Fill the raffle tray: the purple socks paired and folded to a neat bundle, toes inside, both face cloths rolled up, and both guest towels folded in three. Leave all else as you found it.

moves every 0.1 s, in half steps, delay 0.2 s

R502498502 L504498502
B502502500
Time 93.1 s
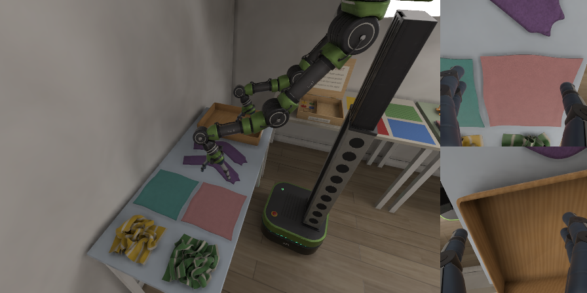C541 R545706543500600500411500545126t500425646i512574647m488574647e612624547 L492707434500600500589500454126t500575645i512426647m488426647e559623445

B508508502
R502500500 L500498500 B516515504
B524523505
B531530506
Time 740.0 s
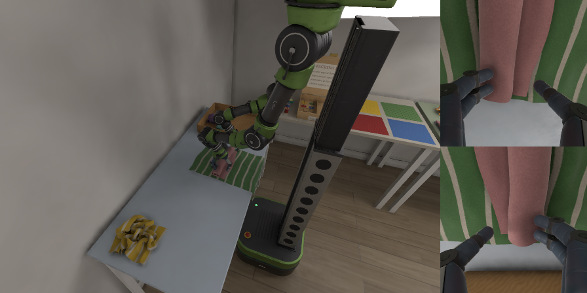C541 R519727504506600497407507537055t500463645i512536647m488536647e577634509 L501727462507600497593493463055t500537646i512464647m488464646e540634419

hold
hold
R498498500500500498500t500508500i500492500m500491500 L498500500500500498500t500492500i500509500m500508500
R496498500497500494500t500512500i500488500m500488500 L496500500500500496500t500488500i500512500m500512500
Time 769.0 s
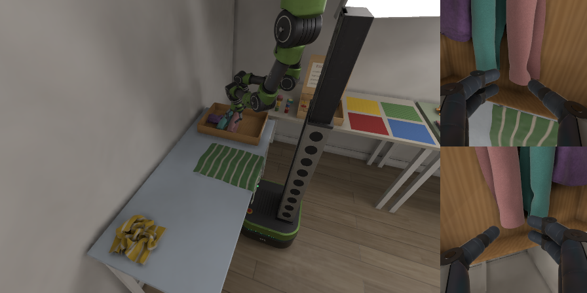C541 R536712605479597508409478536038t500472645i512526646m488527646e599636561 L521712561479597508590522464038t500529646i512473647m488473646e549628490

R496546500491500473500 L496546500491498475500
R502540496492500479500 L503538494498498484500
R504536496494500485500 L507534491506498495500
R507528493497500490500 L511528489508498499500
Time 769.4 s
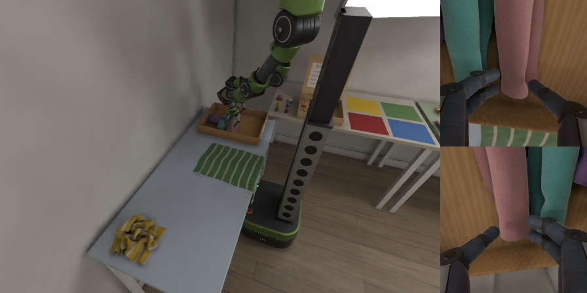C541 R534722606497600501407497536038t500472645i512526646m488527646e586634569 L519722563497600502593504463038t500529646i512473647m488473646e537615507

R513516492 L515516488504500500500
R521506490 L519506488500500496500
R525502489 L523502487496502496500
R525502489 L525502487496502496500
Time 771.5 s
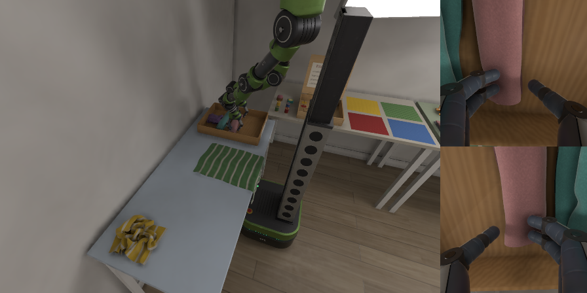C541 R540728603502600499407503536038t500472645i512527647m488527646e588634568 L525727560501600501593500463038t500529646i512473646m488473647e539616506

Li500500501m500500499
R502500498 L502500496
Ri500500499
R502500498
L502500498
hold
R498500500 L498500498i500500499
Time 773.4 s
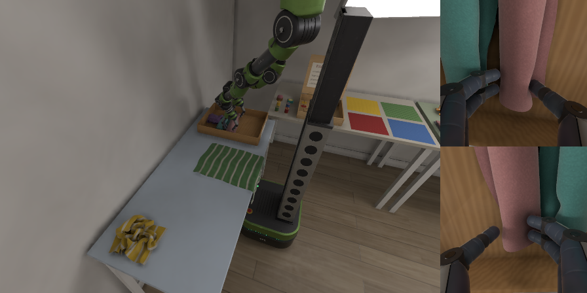C541 R534728606502600499407503536038t500472645i512527647m488527647e581632572 L516728563495599509593508465038t500529646i512473646m488473646e533611510

hold
hold
L502496498e493490509
R502492498 L502492500e507514487
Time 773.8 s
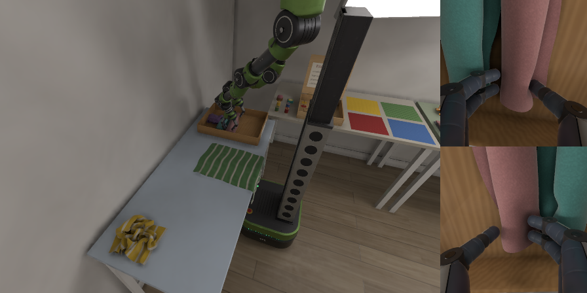C541 R534728606502600499407503536038t500472645i512528647m488527646e581632572 L515728563494599509593509465038t500529646i512473646m488473646e533610511

R502482498 L502482498e522540461
R502470496503500510500 L502468496494502501500e526540461
R504458496508502519500i500500499 L504456496488504501500e522526477
R507452495511502525500 L506450497491504509500
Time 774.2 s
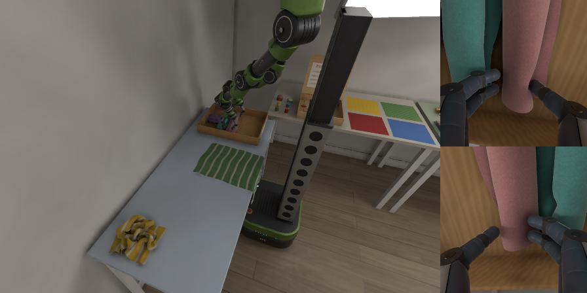C541 R533726606501600499407502536038t500472645i512528647m488527646e583632571 L515726564494600508593508465038t500529646i512473646m488473646e536615506

R509448495511500523500i500499500 L509450495498502514500
R509448495509500523500 L509448493504500520500
R511442493511500525500 L511442491509500525500
R515432492512500531500 L515430490512500531500
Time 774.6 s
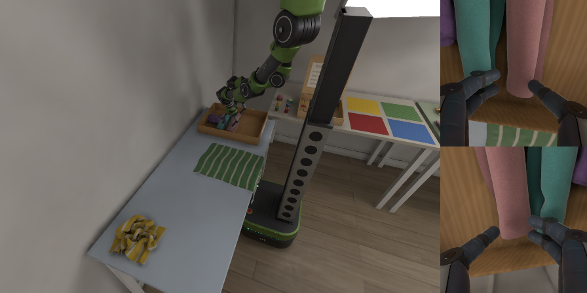C541 R534718605487599505408487537038t500472645i512527646m488527646e595636564 L516718563488599505592513463038t500529646i512473646m488473646e543623497

R515436492511500527500 L515436490511500529500
R511456493508500517500 L511456493
hold
hold
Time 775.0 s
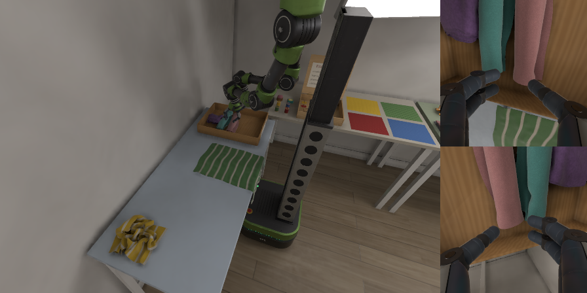C541 R536708604473596511411471535038t500472645i512527647m488527646e606637557 L518707562473596511589530465038t500529646i512473646m488473646e552630485

hold
L500500500
hold
hold
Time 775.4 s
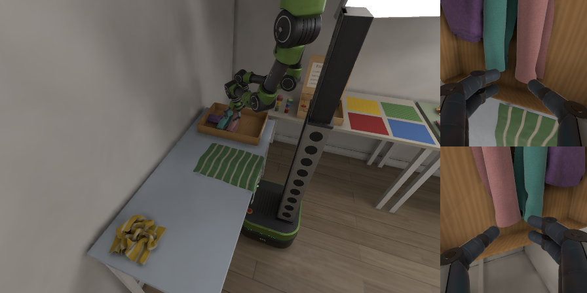C541 R536707605472595511411470535038t500472645i512527647m488527646e607637556 L518707563472595511589530465038t500529646i512473646m488473646e552630485

hold
R504498496 L504498498
hold
R502498498
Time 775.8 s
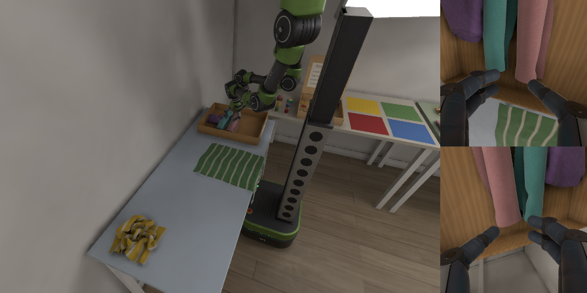C541 R536707604472595511411470535038t500472645i512527647m488527646e607637556 L518707562472595511588530465038t500529646i512473646m488473646e552630485

hold
hold
L507520495506498513500
L513540494511498527500
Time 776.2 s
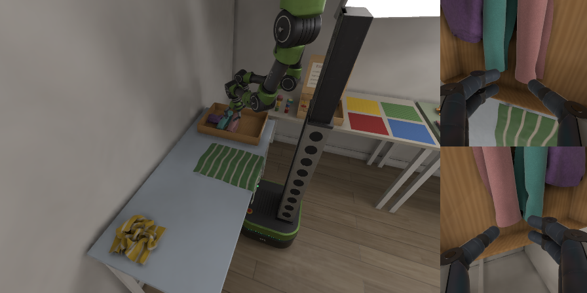C541 R536707604472595511411470535038t500472645i512527647m488527646e607637556 L518707563472595511588530465038t500529646i512473646m488473646e552630485

L519556492514500539500
L517560492517500542500
L517562492517500542500
L515560492517500540500
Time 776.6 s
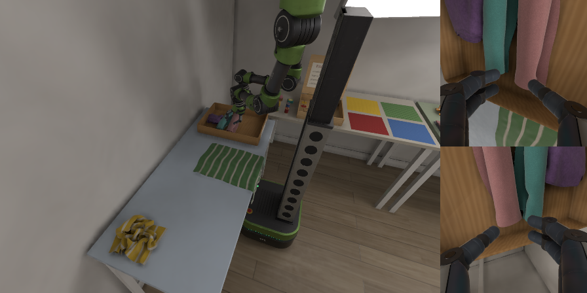C541 R536707604472595511411470535038t500472645i512527647m488527646e607637556 L520715562455587517581549468038t500529646i512473646m488473646e557633479

L513554494514502535500
L509548495511502527500
L506538497
L502528498505500507500
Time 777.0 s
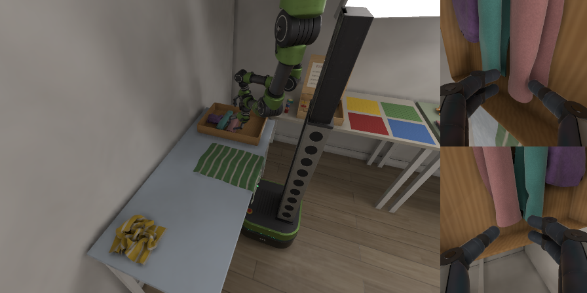C541 R536707604472595511411470535038t500472645i512527647m488527646e607637556 L521724561437574524569567472038t500529646i512473646m488473646e560634477

L494516501
L488508501
L480504504
L479502506
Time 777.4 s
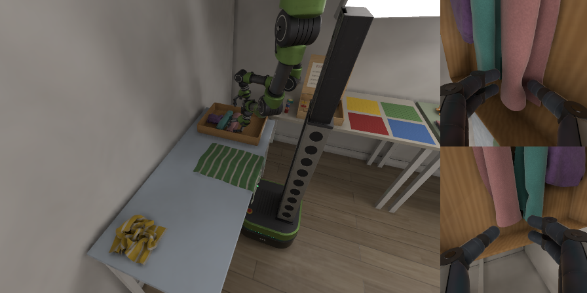C541 R536707604472595511411470535038t500472645i512527647m488527646e607636556 L521728562435572526567570474037t500527645i512473646m488473646e560633479

L477500507
L477500507t500503501
hold
hold
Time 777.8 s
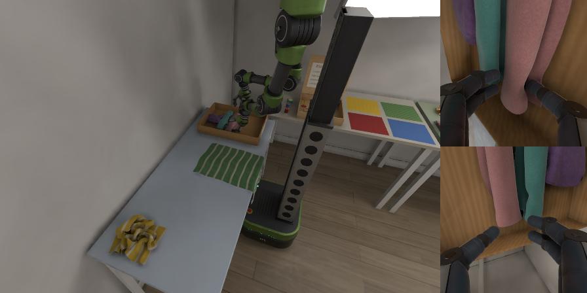C541 R536707604472595511411470535038t500472645i512527647m488527646e607637556 L517728563435572526567570474036t500526645i512473646m488473646e559632481

Lt500504501
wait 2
L502496498t500505501
L506490497
L509478495498502496500t500505501
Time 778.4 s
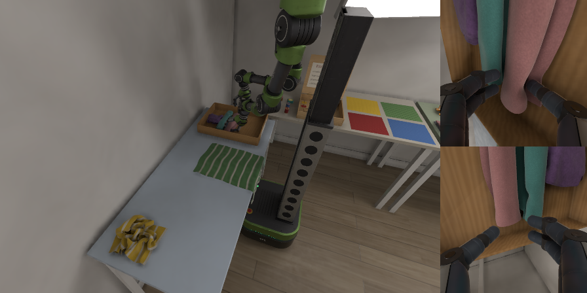C541 R536707604472595511411470535038t500472645i512527647m488527646e607637556 L516728564435572526567570474036t500527645i512473646m488473646e559632481

L513464492497500490500
L511448495494500481500t500501500
L506434495489500471500t500498499
L504426498486500465500t500497499
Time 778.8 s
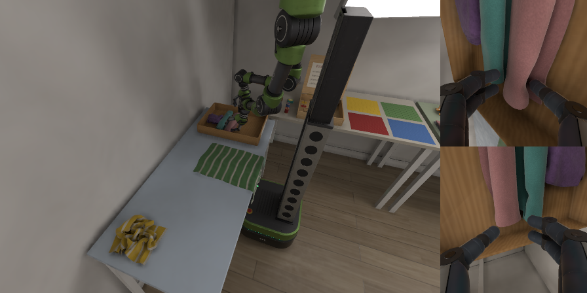C541 R536707604472595511411470535038t500472645i512527647m488527646e607637556 L518724563438574525569567473041t500531646i512473646m488473646e559633478

L502422498486500463500
L500428500486500463500
L500438500486500467500
L500458500491500477500
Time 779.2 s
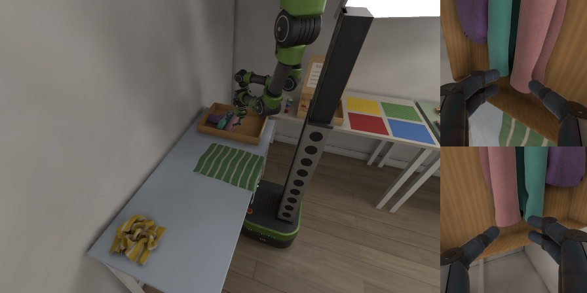C541 R536707604472595511411470535038t500472645i512527647m488527646e607637556 L519712562454587519581550468038t500529645i512473646m488473646e557633479

hold
hold
hold
hold
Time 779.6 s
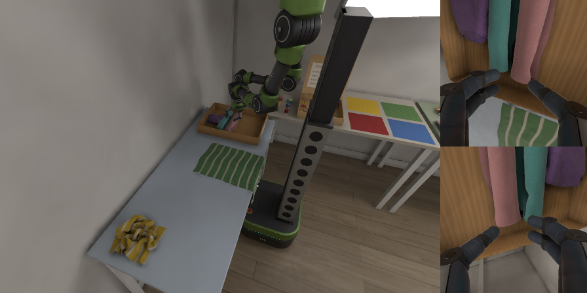C541 R536707604472595511411470535038t500472645i512527647m488527646e607637556 L519706563465593514586538466038t500529645i512473646m488473646e554632482

hold
hold
L500500498
L498502498
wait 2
